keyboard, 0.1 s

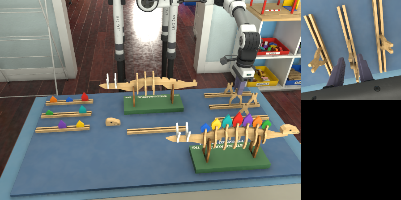R 383 632 948, 0 100 0, -9 0 100, 26. Base. Camera 739, 0 59 81, 100 -1 0

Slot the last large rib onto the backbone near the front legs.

> x26
